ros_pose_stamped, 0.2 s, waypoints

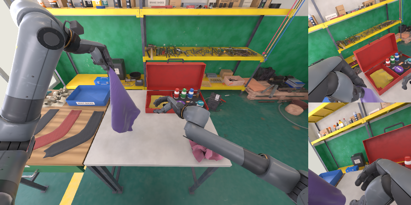R 563 -11 1040, 12 85 -51, 99 -9 9, 31, tips 17 23 123, 26 70 124, 6 70 124, -13 40 67. L 560 176 1251, 1 -34 -94, -98 17 -7, 0, tips 16 -43 123, 24 -52 125, 6 -46 124, -14 -43 57. Base. Head 0 42. Camera 134 0 1460, 74 0 -67, 0 -100 0
right_pose: {position: {x: 0.5630, y: -0.0106, z: 1.0399}, orientation: {x: -0.626, y: -0.601, z: -0.392, w: 0.306}}
right_gripper: {position: 0.0307}
right_thumb: {thumb_x: 0.0171, thumb_y: 0.0230, thumb_z: 0.1233}
right_index: {index_x: 0.0256, index_y: 0.0700, index_z: 0.1244}
right_middle: {middle_x: 0.0056, middle_y: 0.0705, middle_z: 0.1245}
right_ring: {ring_x: -0.0131, ring_y: 0.0401, ring_z: 0.0668}
left_pose: {position: {x: 0.5601, y: 0.1765, z: 1.2511}, orientation: {x: 0.630, y: -0.757, z: 0.134, w: 0.107}}
left_gripper: {position: 0.0000}
left_thumb: {thumb_x: 0.0161, thumb_y: -0.0430, thumb_z: 0.1234}
left_index: {index_x: 0.0239, index_y: -0.0518, index_z: 0.1253}
left_middle: {middle_x: 0.0056, middle_y: -0.0465, middle_z: 0.1238}
left_ring: {ring_x: -0.0135, ring_y: -0.0425, ring_z: 0.0566}
base: {forward: 0.0000, left: 0.0000, turn_left: 0.000}
head: {pan: 0.001, tilt: 0.734}

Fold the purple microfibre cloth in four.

right_pose: {position: {x: 0.5616, y: -0.0102, z: 1.0325}, orientation: {x: -0.628, y: -0.577, z: -0.413, w: 0.321}}
right_thumb: {thumb_x: 0.0168, thumb_y: 0.0229, thumb_z: 0.1231}
right_index: {index_x: 0.0257, index_y: 0.0699, index_z: 0.1244}
right_middle: {middle_x: 0.0056, middle_y: 0.0711, middle_z: 0.1242}
right_ring: {ring_x: -0.0132, ring_y: 0.0398, ring_z: 0.0671}
left_pose: {position: {x: 0.5603, y: 0.1765, z: 1.2560}, orientation: {x: 0.630, y: -0.758, z: 0.134, w: 0.107}}
left_thumb: {thumb_x: 0.0219, thumb_y: -0.0775, thumb_z: 0.1046}
left_index: {index_x: 0.0220, index_y: -0.0298, index_z: 0.1146}
left_middle: {middle_x: 0.0056, middle_y: -0.0301, middle_z: 0.1130}
left_ring: {ring_x: -0.0134, ring_y: -0.0421, ring_z: 0.0569}
base: {forward: -0.0001, left: 0.0000, turn_left: 0.000}
head: {pan: -0.001, tilt: 0.734}
